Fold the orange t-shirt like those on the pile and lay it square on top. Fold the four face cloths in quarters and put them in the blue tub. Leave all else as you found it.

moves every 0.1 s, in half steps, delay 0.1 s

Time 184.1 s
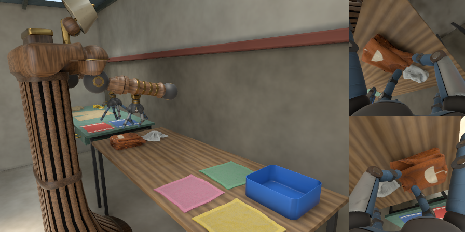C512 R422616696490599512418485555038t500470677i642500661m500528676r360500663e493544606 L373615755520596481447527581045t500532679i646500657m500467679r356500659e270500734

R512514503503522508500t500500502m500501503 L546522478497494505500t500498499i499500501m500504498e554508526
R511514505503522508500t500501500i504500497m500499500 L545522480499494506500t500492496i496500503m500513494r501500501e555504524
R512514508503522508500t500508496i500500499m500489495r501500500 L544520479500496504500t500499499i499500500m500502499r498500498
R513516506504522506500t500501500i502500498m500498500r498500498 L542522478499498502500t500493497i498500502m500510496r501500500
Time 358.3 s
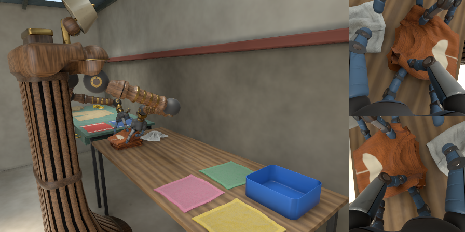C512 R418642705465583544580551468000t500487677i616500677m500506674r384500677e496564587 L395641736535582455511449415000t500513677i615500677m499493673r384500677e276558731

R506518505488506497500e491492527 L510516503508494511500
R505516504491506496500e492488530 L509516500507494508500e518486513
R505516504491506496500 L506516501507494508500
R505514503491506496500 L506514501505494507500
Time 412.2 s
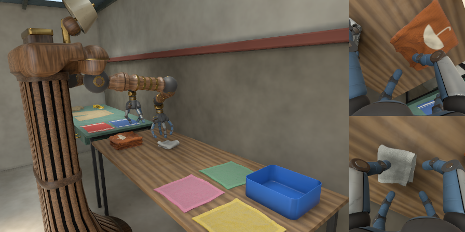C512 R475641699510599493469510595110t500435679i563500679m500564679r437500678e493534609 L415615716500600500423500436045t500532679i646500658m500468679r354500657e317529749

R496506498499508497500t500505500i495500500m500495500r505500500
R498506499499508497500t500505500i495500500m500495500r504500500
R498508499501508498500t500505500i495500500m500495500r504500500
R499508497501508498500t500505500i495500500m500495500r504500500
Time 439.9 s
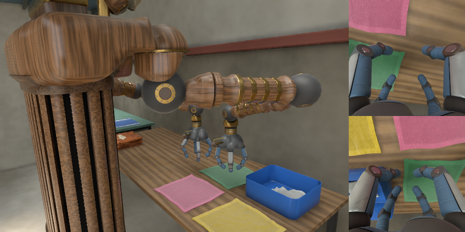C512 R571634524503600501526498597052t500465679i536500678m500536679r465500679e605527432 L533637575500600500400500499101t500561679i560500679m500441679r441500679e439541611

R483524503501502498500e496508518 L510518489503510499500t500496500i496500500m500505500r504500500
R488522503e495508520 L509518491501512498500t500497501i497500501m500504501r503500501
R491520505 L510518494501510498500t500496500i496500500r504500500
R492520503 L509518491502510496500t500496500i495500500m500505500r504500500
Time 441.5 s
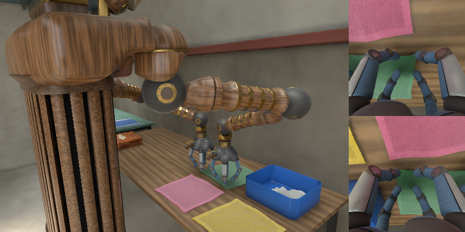C512 R566651527504600502527497596052t500465679i536500678m500536679r465500679e602538439 L541651569504600502403504525059t500541679i538500679m500462679r462500679e448547607

R498510499 L502508496501504498500t500499500m500502500
R498506499 Lt500495498i491500497m500509497r509500497
Lt500498500i500500501m500501500r500501500
R498500499 L501500498t500496499i494500498m500506498r506500498
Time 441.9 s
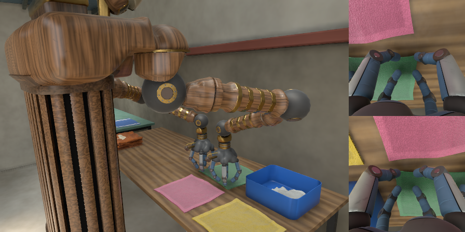C512 R566653527504600502527497596052t500465679i536500678m500536679r465500679e601540439 L542653568504600503404504528052t500538678i535500678m500466679r465500678e449548607

Lt500500501i504500501m500495501r496500501
Lm500496501
Lt500501501
R498508499 L498508499
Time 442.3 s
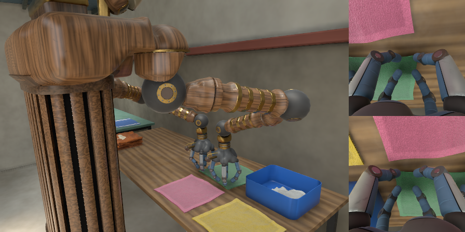C512 R565653527504600502527497596052t500465679i536500678m500536679r465500679e601540439 L542653568505600503404504528050t500535678i533500678m500466678r467500678e449548607

R500516500e497506505 L500516500
R500524500e496508507 L501522498
R500526500 L503526499
R499526497 L502526501
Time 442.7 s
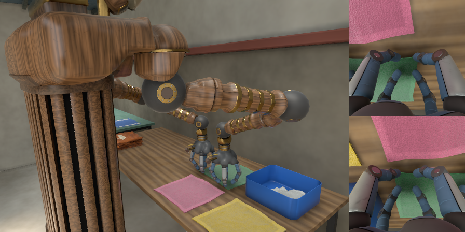C512 R566656527504600502528497596052t500465679i536500678m500536679r465500679e601541440 L542656568504600503404504528052t500536679i535500678m500464679r465500678e450549606

R499522497t500502500i499500500m500498500r501500500 L502522501t500498500i499500500m500501500
R500514500t500502499i498500499m500497499r502500499 L503514499t500498499i498500499m500503499r502500499
R499506502t500507497i490500496m500489495r510500496 L504506497t500492497i488500495m500512495r511500496
R500506504t500514494i480500491m500478490r521500491 L505506498t500485493i478500490m500523490r522500490
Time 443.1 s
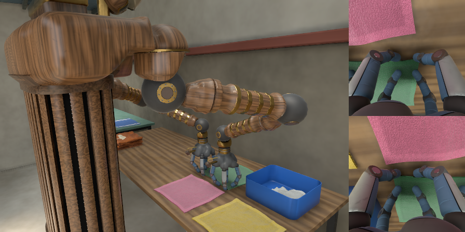C512 R566660527505600502527497596050t500466678i535500678m500535679r465500678e600543441 L543660569504600503404503528050t500535678i535500678m500465678r465500678e451552605

R500506504t500518492i474500487m500472486r527500487 L505506498501500498500t500482491i474500487m500527486r526500487
R500502504501500498500m500479489 L504502497m500520489r519500490
R500500504t500509496i488500494m500488494r512500494 L502498496t500492497i490500495m500510495r510500495
R502498505501500498500i494500499m498492497r508501497 L504498497501500498500t500495499i493500498r507500498
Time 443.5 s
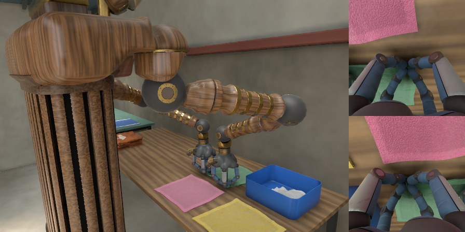C512 R566661529505600502527496596010t500483671i512500668m502513669r487499669e600544441 L544661568505600503404504528011t500518671i513500668m500487668r486500668e451553605

R502500505503500499500t500504499 L505500498
R500500504t500504499i493500498m499491496r509502496 L504500495501500498500t500494498i492500497m500508497r509500497
R501500503502500496500t500505499i492500496m499490495r510502495 L504500495t500493497i491500496m500509496r510500495
R500500504r511502495 L504502495502500496500t500492497
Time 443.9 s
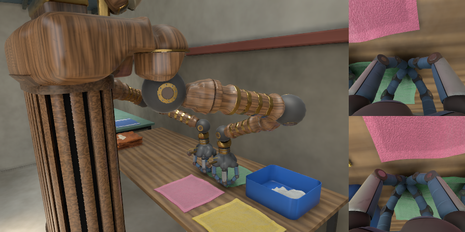C512 R566660530505600503527495596006t500486671i511500669m501512670r487498670e600544442 L545660568506600503404505528010t500518672i512500669m500488669r487500670e452553605

R500502504t500505498i491501495m498489494r512502494 L504502497t500491496i490500495m501510495r511500494
R500502504501500498500t500505498i490501495m498488494r513502493 L504502497502500496500e504496500
R500502504502500496500 L505502498t500491495i489499494m501511494r512500493
R498502504502500496500t500506498i489501494m498488493r513503492 L504502497502500496500t500490495r513500493
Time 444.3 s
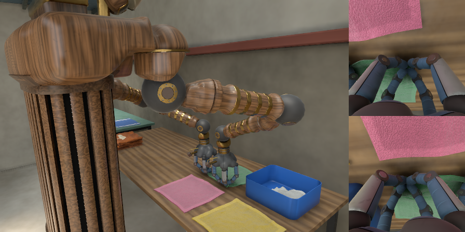C512 R567660531507600504527494596003t500488671i511499670m502511671r488497671e599544443 L546660567508600504404507528008t500517674i511501670m499489670r487500671e452553604

R500500504502500496500m498487492r514503491 L502502496502500496500
Rt500506497i488501493 L501500498i488499493m501512493
Rt500507497m498486492r515503492 L501500498t500489494r514501492
Rt500507496r515503491
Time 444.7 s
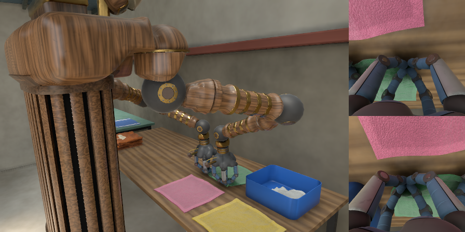C512 R567660532510599505527493596002t500489672i510499671m502511672r488497672e599544444 L547660567510599505404508528008t500517674i511501671m499489671r487499672e452553604

Ri487501492r516503491 Li487499493m501513493
Rt500508496m498485491 Lr515501491
Lt500488493
Rt500508495i486501491m498484490r517503489 Li486499491m501514491
Rt500509495i485501491
Lr516500490
hold
Rm498483489r518503489
Rt500509494i485501490
hold
Rt500510494
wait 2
R498496499 L498496499
R500488500i484501490m498482489 L500486500
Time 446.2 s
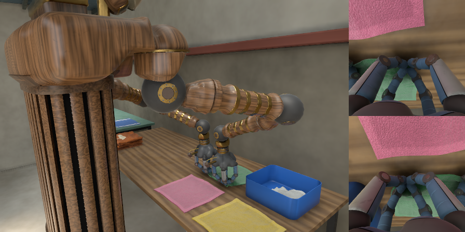C512 R567660532510599505527493596002t500489674i510499672m502511673r489498674e599544444 L547660567510599505404508528007t500516675i511501672m499490672r487499673e453553604

R503480499e504480502 L502478501
R503474499r519502488 L503474499
R504470502m498482488 L506470501
R507468504 L509468504
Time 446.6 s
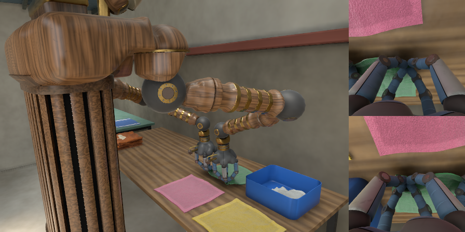C512 R568655532510599505527492596002t500489674i510499673m502510674r489498674e600541444 L548655567510599505404508528007t500516675i511501672m499490672r487499673e452550605

R511466505t500511494 L513466506
R514466509 L516466508e513476502
R520466510 L522464511
R525466512t500511493i483501489m498481487r520502487 L525464512
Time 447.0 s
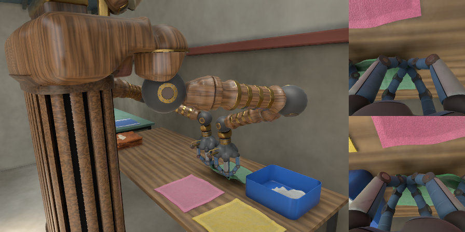C512 R571648534510599505527493596002t500489675i510499673m502511674r489498674e601537443 L551647569510599505404508528007t500516675i511501672m499490672r487499673e454546606

R531466515e503480499 L531468515499500502500
R532470516499500502500e502482501 L536470518
R538474518498502504500e501484503 L540474519498500504500
R540478519497502505500e499490506 L541478520497502505500
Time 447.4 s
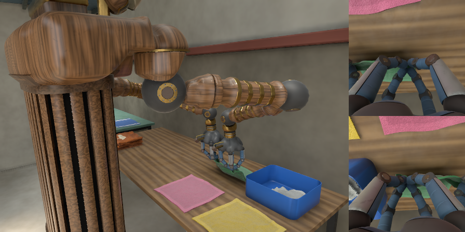C512 R578640538509600505527493596002t500489675i510499673m502510674r489498674e601532443 L559640573509600505404507528007t500516675i511501672m499490672r487499673e458542605

R527486513498500504500e498494508 L529486514
Lt500487493
R497500501 L498500499
Lr516501490
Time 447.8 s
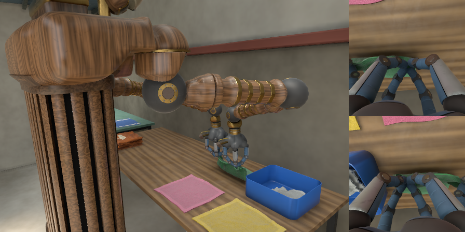C512 R582638540506600503528495596002t500489675i510499673m502510674r489498674e601530444 L564638576506600503404505529007t500516675i511501672m500490672r487499673e463540603

Li485499491
Lm500515491r517501490
Lt500487492
R498502499 L498502499i485499491
Lr518501489
Li485499491
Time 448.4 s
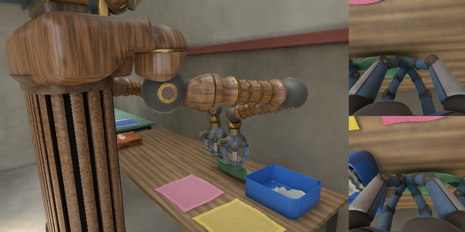C512 R582638540506600503528495596002t500489675i510499673m502510674r489498674e601530444 L563638576507600504404505529006t500516676i510501672m499490672r487499674e463540603

Lm501515490
hold
Li485499490
hold
R500500500 L501500498
R514496507499500502500 L515498505499500502500
R532494516497500505500 L534494517497500505500
R545496522496500507500 L546496525496500507500
R547502523496502507500 L552500525496500507500e555500469
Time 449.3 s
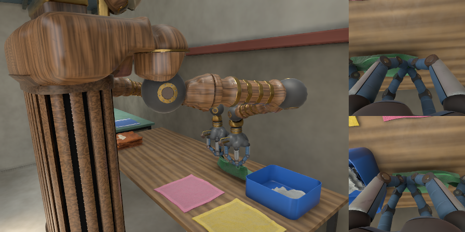C512 R586637542505600503528496596002t500489675i510499673m502510674r489498674e601531445 L567637577505600503404504529006t500516676i510501672m499490672r487499674e467541602

R545506522496502507500 L548506525496500507500e557504465
R543510521497500505500 L546510525497500505500e558506464
R540518519497500505500 L541516520497500505500
R536522518497502505500 L540520519500500504500
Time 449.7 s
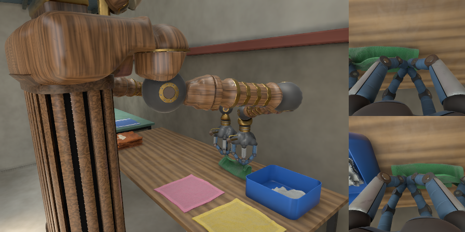C512 R596638547499600499529501596002t500489675i510499673m502510674r489498674e599534449 L578639583499600499404499529005t500516676i510501672m499491672r487499674e478541595

R531524518498500504500e483522534 L533526518500502504500
R528528516499500502500e483518530 L530528517498502504500
R523530511499500502500 L525530512
R520530510 L520530510502500501500t500487492
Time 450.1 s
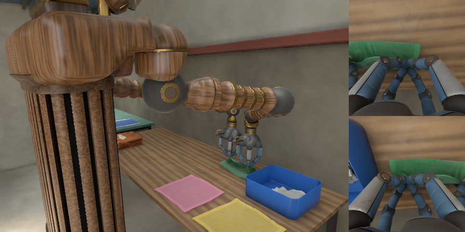C512 R603644551495600497529504596002t500489675i510499673m502511674r489498674e596539455 L586644587494600497405496530005t500515675i510501672m499491672r487499674e489545586

R514530507500500500500 L514530507r519501488
R511530505 L511530505
R507528504 L507528504t500487492
R504526502 L504526502
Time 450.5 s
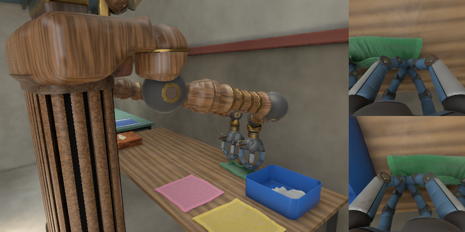C512 R607650553493600497529505596002t500489675i510499673m502511674r489498674e593544459 L590650589494600497405495530005t500515675i510501672m499491672r487499675e495549579

R502524501 L502522501
R500520500 L500520500
R498512499 L500514500
R499504497 L498506499
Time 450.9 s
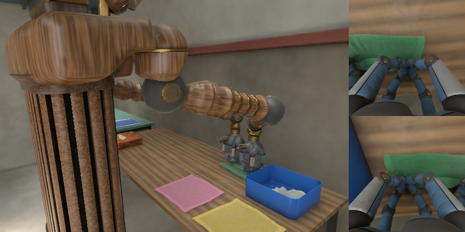C512 R607656554494600497529505596002t500489675i510499673m502511674r489498674e591548461 L591656590494600497405495530004t500515675i510501672m499491672r487499675e497553575

hold
hold
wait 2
R498500499
L496498498
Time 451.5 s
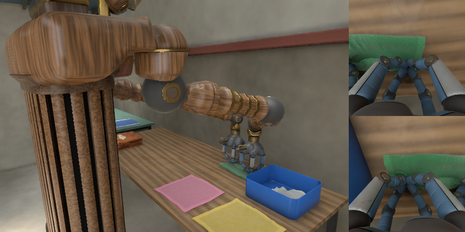C512 R608656554494600497529505596002t500489675i510499673m502511674r489498674e591548461 L591656590494600497405495530004t500515675i510501672m499491672r487499675e497553575

hold
hold
R495492497e502490501 L495492497
R492482494 L490482493
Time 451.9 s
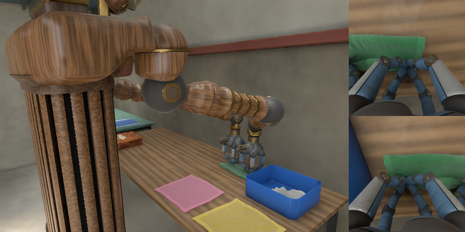C512 R608656554494600497529505596002t500489675i510499673m502511674r489498674e591548461 L590656590494600497405495530004t500515675i510501672m499491672r487499675e497553575

R490476493501500498500 L486476491501498498500
R488474492 L485474490e481478526
R486470493501500498500 L484470492499500497500
R485468490501500498500 L482466491499500497500
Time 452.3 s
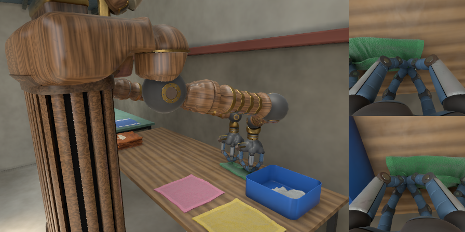C512 R606652553495600497529504596002t500489675i510499673m502511674r489498674e593544458 L588652588495600498404496529005t500515675i510501672m499491672r487499675e493550581

R483466489502500496500 L480464490502500496500
R480464490 L478462489
R480462490501500498500e510472489 L475462488501500498500
R480460490501500498500e510468489 L475460488501500498500
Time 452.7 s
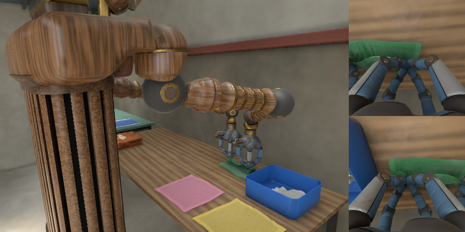C512 R602644551497600498529502596002t500489675i510499673m502510674r489498674e596539454 L584644586497600499404498529004t500515675i510501672m499491672r487499675e486545589

R478458491502498496500e510470485 L474458490501500498500
R477458489e509474486 L472458489499498497500
R476456490501498498500e508472484 L470456488499498497500
R475456492e506472487 L469458490500498500500
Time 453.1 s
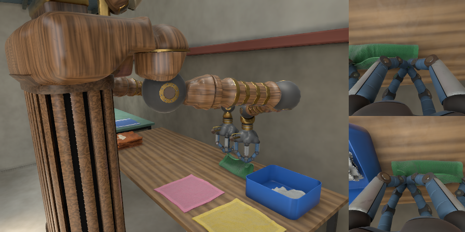C512 R598635549500600500528500596002t500489675i510499673m502510674r489498674e599532450 L579635584500600500404500528004t500515675i510501672m499491672r487499675e479539595

R472456493500498500500e504474491 L469456491500498500500
R472456493e504474493 L468454493500498500500
R470456494499496502500e503474495 L465456494499496502500
R467456495499496502500 L463456493
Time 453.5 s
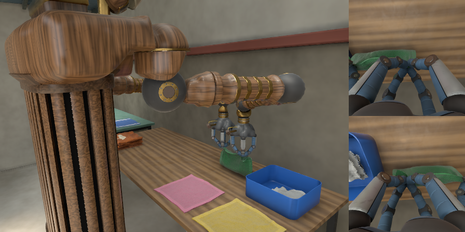C512 R593625547501600500527499596002t500489675i510499673m502510674r489498674e600526447 L573625582501600501404501527004t500515675i510501672m499491672r487499675e471533600

R469456496500496500500 L463458493499498502500
R467460495 L463458493500496500500
R468462493499498502500 L464460491e472474515
R468462493499496502500e499476502 L464464491499496502500e473474514
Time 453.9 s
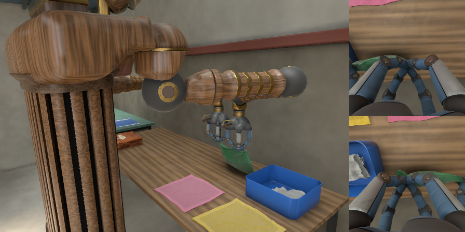C512 R586616546500600500524499597002t500489675i510499673m502510674r489498674e601520446 L565615581501600501403500524004t500515675i510501672m499491672r487499675e464528604

R469466491 L465466490e474480512
R469468491500496500500 L465468490497498501500e474480512
R469470491 L466470488500496500500e476484508
R469470490 L466472488e478486509
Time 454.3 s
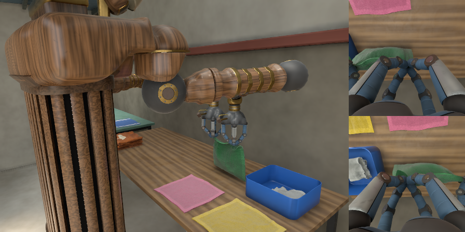C512 R579608545500600501522499598002t500489675i510499673m502510674r489498674e601515445 L557608579501600500402500522004t500515675i510502672m499491672r487498675e458523608

R471472490500498500500 L468476489499498502500e480486508
R471482490499496502500 L468482489497498501500e478494509
R474480494499496502500e498492504 L473478491500498500500e481488506
R475482492e499494502 L473482491500498500500e483488503
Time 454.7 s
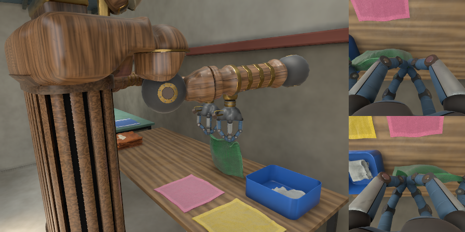C512 R573602543500600500520500598002t500489675i510499673m502510674r489498674e601511445 L550602577501600500402500520004t500515675i510502672m499491672r487498675e452520610

R479484492500498500500e498492504 L478486491499498502500
R484486492 L481488493499498502500
R489494495 L487494494
hold
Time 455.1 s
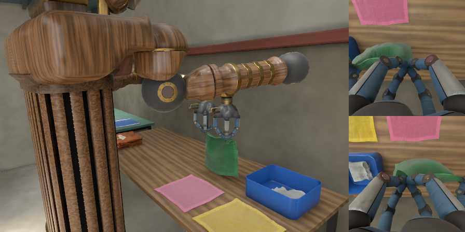C512 R569598542500600500518500598002t500489675i510499673m501510674r489498674e601509445 L546599575500600500402500519004t500515675i510502672m499491672r487498675e448517611

hold
hold
hold
R499500497
